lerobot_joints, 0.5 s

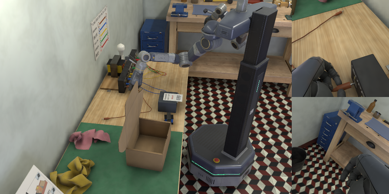R joints 53 42 -44 123 20 -114 50, 451 -301 194, 13 17 -98, 78 -62 -1, 9, tips 18 30 107, 18 64 108, 6 43 74, -10 40 66, -22 40 59. L joints -6 46 65 82 -56 -75 80, 459 537 31, 47 6 -88, 60 -75 26, 1, tips 18 -34 106, 19 -57 108, 7 -44 67, -10 -42 59, -22 -40 54. Torso joints 556. Base. Camera -757 1614 1089, 58 -58 -57, -72 -70 -1
{"right_j1.pos": 52.8, "right_j2.pos": 42.3, "right_j3.pos": -43.8, "right_j4.pos": 122.6, "right_j5.pos": 20.3, "right_j6.pos": -113.7, "right_j7.pos": 50.3, "right_grip.pos": 9, "right_thumb_x.pos": 17.5, "right_thumb_y.pos": 29.8, "right_thumb_z.pos": 106.7, "right_index_x.pos": 17.5, "right_index_y.pos": 64.4, "right_index_z.pos": 107.8, "right_middle_x.pos": 6.3, "right_middle_y.pos": 43.4, "right_middle_z.pos": 74.2, "right_ring_x.pos": -9.9, "right_ring_y.pos": 40.1, "right_ring_z.pos": 65.9, "right_little_x.pos": -21.9, "right_little_y.pos": 39.6, "right_little_z.pos": 59.0, "left_j1.pos": -6.0, "left_j2.pos": 46.0, "left_j3.pos": 64.8, "left_j4.pos": 81.9, "left_j5.pos": -56.1, "left_j6.pos": -75.1, "left_j7.pos": 79.6, "left_grip.pos": 2, "left_thumb_x.pos": 17.9, "left_thumb_y.pos": -34.2, "left_thumb_z.pos": 106.3, "left_index_x.pos": 18.6, "left_index_y.pos": -57.0, "left_index_z.pos": 108.1, "left_middle_x.pos": 6.6, "left_middle_y.pos": -44.3, "left_middle_z.pos": 66.6, "left_ring_x.pos": -10.1, "left_ring_y.pos": -41.6, "left_ring_z.pos": 59.1, "left_little_x.pos": -21.8, "left_little_y.pos": -40.4, "left_little_z.pos": 53.8, "t1.pos": 556.4, "forward.pos": 0.0, "left.pos": 0.0, "turn_left.pos": 0.0}

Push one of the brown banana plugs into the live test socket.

{"right_j1.pos": 52.8, "right_j2.pos": 42.4, "right_j3.pos": -43.8, "right_j4.pos": 122.5, "right_j5.pos": 20.3, "right_j6.pos": -113.6, "right_j7.pos": 50.3, "right_grip.pos": 10, "right_thumb_x.pos": 17.5, "right_thumb_y.pos": 29.7, "right_thumb_z.pos": 106.7, "right_index_x.pos": 17.3, "right_index_y.pos": 64.4, "right_index_z.pos": 107.5, "right_middle_x.pos": 6.2, "right_middle_y.pos": 43.4, "right_middle_z.pos": 73.9, "right_ring_x.pos": -9.9, "right_ring_y.pos": 40.0, "right_ring_z.pos": 65.8, "right_little_x.pos": -21.4, "right_little_y.pos": 39.7, "right_little_z.pos": 58.6, "left_j1.pos": -4.5, "left_j2.pos": 47.2, "left_j3.pos": 64.0, "left_j4.pos": 79.5, "left_j5.pos": -56.9, "left_j6.pos": -74.6, "left_j7.pos": 80.4, "left_grip.pos": 0, "left_thumb_x.pos": 21.1, "left_thumb_y.pos": -56.2, "left_thumb_z.pos": 93.0, "left_index_x.pos": 23.5, "left_index_y.pos": -36.7, "left_index_z.pos": 93.1, "left_middle_x.pos": 6.6, "left_middle_y.pos": -44.4, "left_middle_z.pos": 63.7, "left_ring_x.pos": -10.0, "left_ring_y.pos": -42.6, "left_ring_z.pos": 57.3, "left_little_x.pos": -20.8, "left_little_y.pos": -41.4, "left_little_z.pos": 51.9, "t1.pos": 556.4, "forward.pos": 0.0, "left.pos": -0.1, "turn_left.pos": 0.0}
